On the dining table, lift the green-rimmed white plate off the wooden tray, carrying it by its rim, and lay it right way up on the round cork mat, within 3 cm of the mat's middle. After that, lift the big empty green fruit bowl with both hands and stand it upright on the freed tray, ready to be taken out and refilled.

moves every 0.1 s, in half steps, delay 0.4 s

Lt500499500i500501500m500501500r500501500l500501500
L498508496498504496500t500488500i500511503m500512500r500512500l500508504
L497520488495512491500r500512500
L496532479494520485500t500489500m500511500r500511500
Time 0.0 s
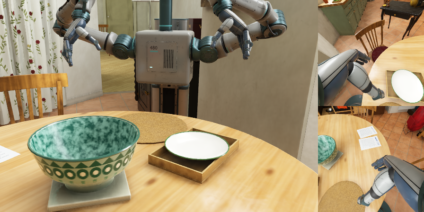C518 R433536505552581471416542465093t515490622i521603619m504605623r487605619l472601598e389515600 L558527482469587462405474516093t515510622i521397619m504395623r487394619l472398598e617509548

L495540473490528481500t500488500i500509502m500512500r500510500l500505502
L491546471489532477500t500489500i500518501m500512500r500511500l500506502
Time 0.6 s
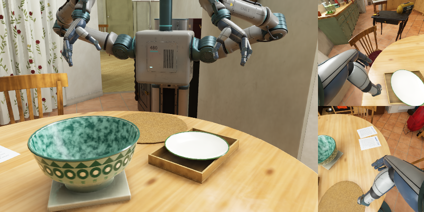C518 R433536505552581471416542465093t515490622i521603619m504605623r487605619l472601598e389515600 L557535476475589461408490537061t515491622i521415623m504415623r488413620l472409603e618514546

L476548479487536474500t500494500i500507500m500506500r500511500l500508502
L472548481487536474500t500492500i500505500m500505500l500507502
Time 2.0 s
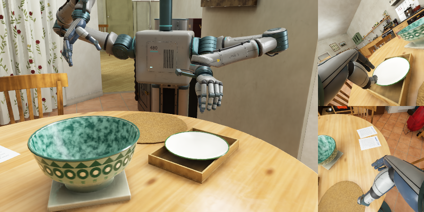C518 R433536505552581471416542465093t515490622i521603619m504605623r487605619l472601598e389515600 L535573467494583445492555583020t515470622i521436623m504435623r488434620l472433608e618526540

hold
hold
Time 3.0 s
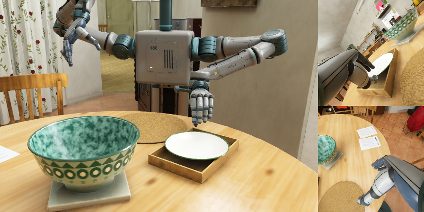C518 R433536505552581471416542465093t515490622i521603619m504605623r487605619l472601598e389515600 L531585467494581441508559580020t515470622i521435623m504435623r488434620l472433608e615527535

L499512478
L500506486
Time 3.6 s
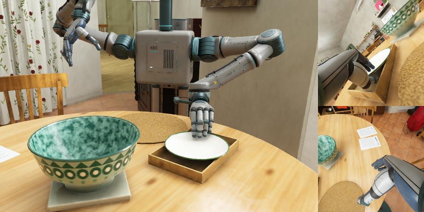C518 R433536505552581471416542465093t515490622i521603619m504605623r487605619l472601598e389515600 L530592459494581442508559581020t515470622i521435623m504435623r488434620l472433608e610527529

L502496504484500500500t500496500i500504499m500505500r500506500
L500496504484500502500t500496500i500504499m500505500r500505500l500502500
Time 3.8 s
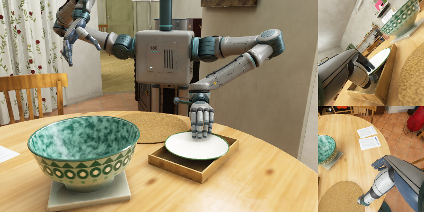C518 R433536505552581471416542465093t515490622i521603619m504605623r487605619l472601598e389515600 L530592459494580441508560580013t515466622i521440622m504438623r488438620l472439608e610527529

L500498502486500502500i500504499m500505500r500504500l500501500
L500498502t501492497m500502499r500502499l500503500
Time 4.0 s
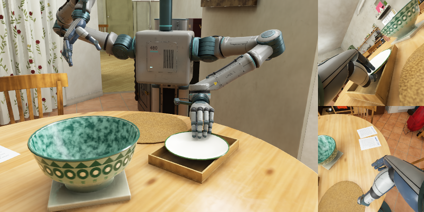C518 R433536505552581471416542465093t515490622i521603619m504605623r487605619l472601598e389515600 L531591459493578437508563577008t515464622i521442622m504441623r487442619l472443607e610528529

Lt503476488i499510496m500506496r501504498
L500500500t506463476i498518492m501510494r501507497
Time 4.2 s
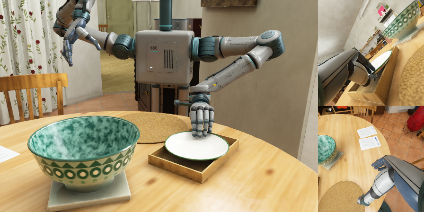C518 R433536505552581471416542465093t515490622i521603619m504605623r487605619l472601598e389515600 L531591459493573433508568573004t515463622i521445621m504444623r487445620l472445607e609528529

Lt507460473i498521490m501512493l501503499
Lt507460473i498521489m501513494
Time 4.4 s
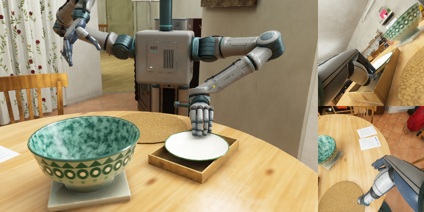C518 R433536505552581471416542465093t515490622i521603619m504605623r487605619l472601598e389515600 L531590459492571430508570571002t515463623i521447621m504445623r487446620l472446607e609529528

hold
hold
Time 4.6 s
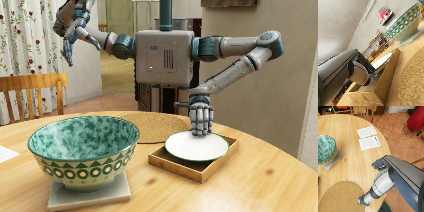C518 R433536505552580471416542465093t515490622i521603619m504605623r487605619l472601598e389515600 L530590459493571430508570571000t515460621i521448620m504446622r487445620l472447607e609529528

Li498520490
hold
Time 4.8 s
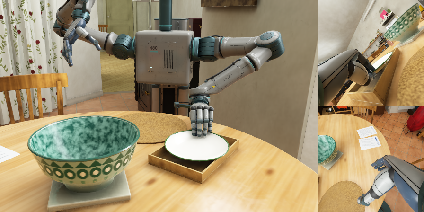C518 R433536505552580471416542465093t515490622i521603619m504605623r487605619l472601598e389515600 L530590459493571430508570571000t515460621i521448620m504446622r487446620l472448606e609529528

L500494500494500501500
L500486500484502498500
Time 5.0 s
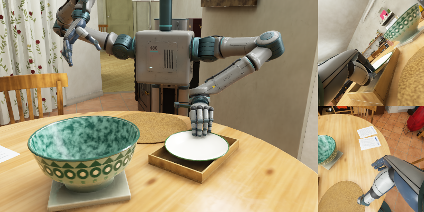C518 R433536505552580471416542465093t515490622i521603619m504605623r487605619l472601598e389515600 L530590459493571430508570571000t515460622i521449620m503447622r487446619l472449606e609529528

L500478500474504497500e500510498
L500470500466504496500e500510496
L500464500462506496500i498523489r501506497l500501500e498508496
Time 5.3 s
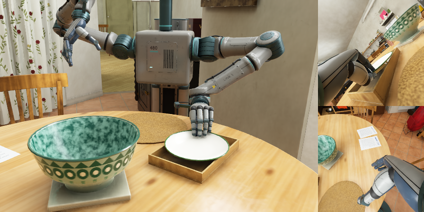C518 R433536505552580471416542465093t515490622i521603619m504605623r487605619l472601598e389515600 L530590459492571430508571570000t515460622i521449620m503447622r487446619l472449606e609529528

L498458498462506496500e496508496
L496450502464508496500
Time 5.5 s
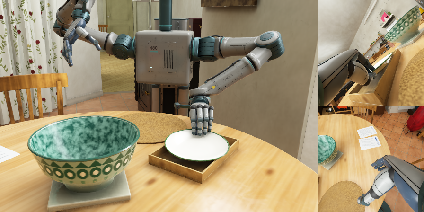C518 R433536505552580471416542465093t515490622i521603619m504605623r487605619l472601598e389515600 L530588459492565425510576565000t515460621i521448620m503447622r487447619l472449606e609530528

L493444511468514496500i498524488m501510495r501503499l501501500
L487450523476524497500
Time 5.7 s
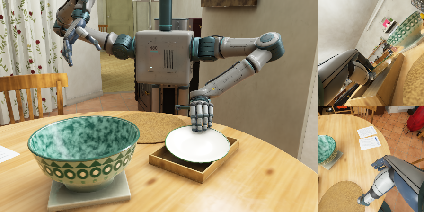C518 R433536505552581471416542465093t515490622i521603619m504605623r487605619l472601598e389515600 L530584459492555417512583554000t515459621i521447621m503447622r487447619l473449606e609531527

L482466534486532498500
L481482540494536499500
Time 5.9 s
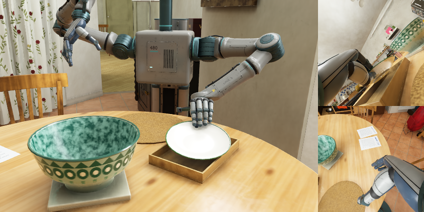C518 R433536505552581471416542465093t515490622i521603619m504605623r487605619l472601598e389515600 L530579458491544411515589542000t516460621i521447621m503448622r487449618l472450606e609531528

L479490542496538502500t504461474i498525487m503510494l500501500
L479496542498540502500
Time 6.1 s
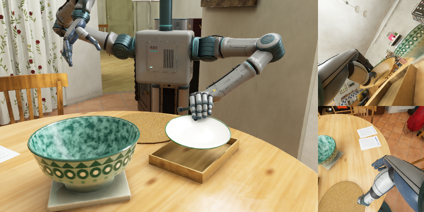C518 R433536505552580471416542465093t515490622i521603619m504605623r487605619l472601598e389515600 L529573460485534407519593531000t517459621i521446621m502448622r488449618l473450606e612531531

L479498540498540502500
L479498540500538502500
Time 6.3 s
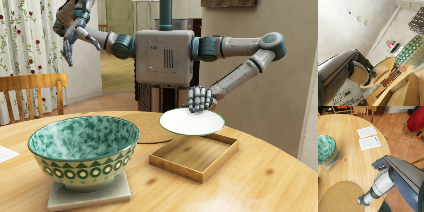C518 R433536505552580471416542465093t515490622i521603619m504605623r487605619l472601598e389515600 L527570464474531409523594525000t517459621i521446621m502448622r488449619l473450606e616531536

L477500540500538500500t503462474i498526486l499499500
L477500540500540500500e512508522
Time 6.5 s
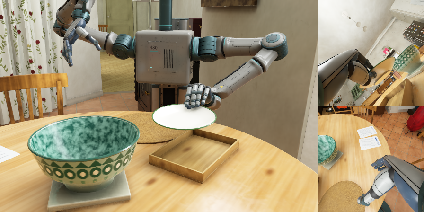C518 R433536505552580471416542465093t515490622i521603619m504605623r487605619l472601598e389515600 L524569469461530413526594521000t517459621i521446621m502448622r488449619l473451606e619532540

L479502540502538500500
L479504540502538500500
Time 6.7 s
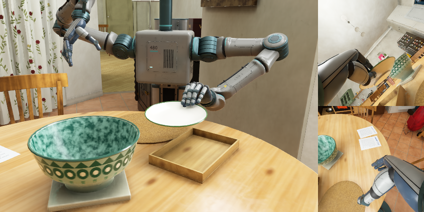C518 R433536505552580471416542465093t515490622i521603619m504605623r487605619l472601598e389515600 L521569473449529419529594516000t517459621i521446621m503448622r488449619l473451606e621533544

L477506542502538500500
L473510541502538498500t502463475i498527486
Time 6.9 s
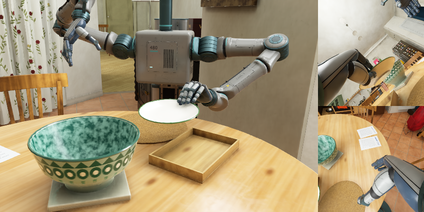C518 R433536505552580471416542465093t515490622i521603619m504605623r487605619l472601598e389515600 L518569478438530427532594512000t517459621i521446621m503448622r488449619l473451606e623533546

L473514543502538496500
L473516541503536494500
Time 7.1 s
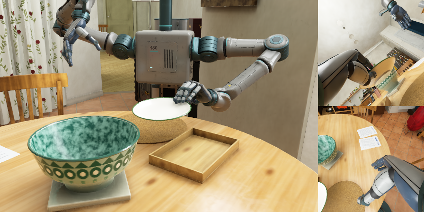C518 R433536505552580471416542465093t515490622i521603619m504605623r487605619l472601598e389515600 L516569483429531437533594508000t517459621i521446621m503448622r488448619l473450606e623533547

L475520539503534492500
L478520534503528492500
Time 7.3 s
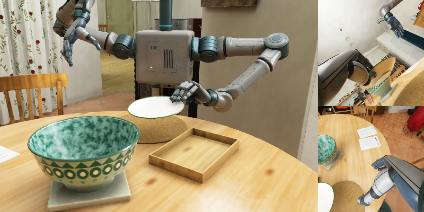C518 R433536505552581471416542465093t515490622i521603619m504605623r487605619l472601598e389515600 L513570488421532448535594504000t517459621i521446621m503448622r488448619l472450606e621530544

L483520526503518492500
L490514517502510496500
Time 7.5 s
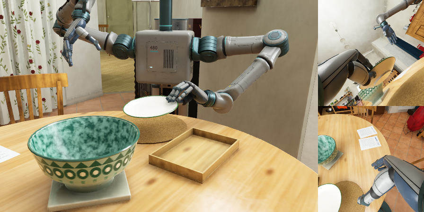C518 R433536505552581471416542465093t515490622i521603619m504605623r487605619l472601598e389515600 L509572493415534460537593500000t517459621i521446621m503448622r488448619l472450606e618526540

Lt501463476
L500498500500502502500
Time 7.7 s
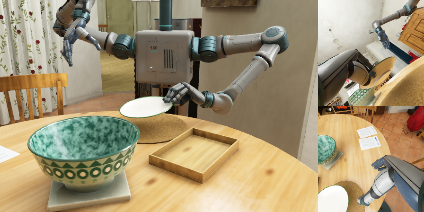C518 R433536505552581471416542465093t515490622i521603619m504605623r487605619l472601598e389515600 L506575498412538471540591496000t517459621i521446621m503448622r488448619l472450606e615523536

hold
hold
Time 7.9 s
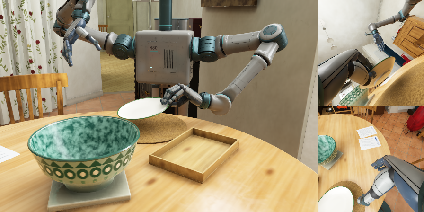C518 R433536505552581471416542465093t515490622i521603619m504605623r487605619l472601598e389515600 L505577500412541477543590495000t516459621i521446621m503448622r488448619l472450606e613522534

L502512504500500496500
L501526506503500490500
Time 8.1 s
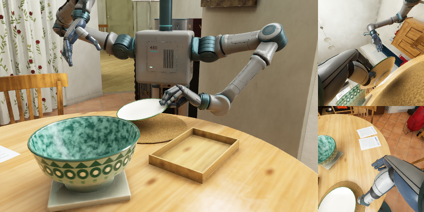C518 R433536505552581471416542465093t515490622i521603619m504605623r487605619l472601598e389515600 L505578501411541478543590495000t516459621i521446621m503448622r488448619l472450606e613522534

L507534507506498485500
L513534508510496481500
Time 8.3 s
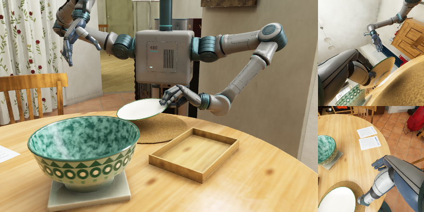C518 R433536505552581471416542465093t515490622i521603619m504605623r487605619l472601598e389515600 L504578501411541478543590495000t516459621i521446621m503448622r488448619l472450606e613522534

L513530506510496481500e505484511
L512526503510496483500t500464477i498528485m502511494
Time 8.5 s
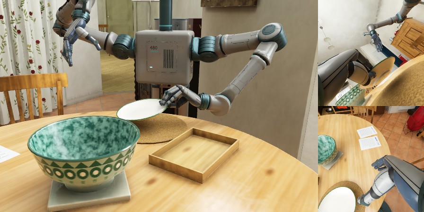C518 R433536505552581471416542465093t515490622i521603619m504605623r487605619l472601598e389515600 L505580501412543478545589495000t516459621i521445621m503448622r488448619l472450606e612522533

L510524503508496485500
L508522503508498487500
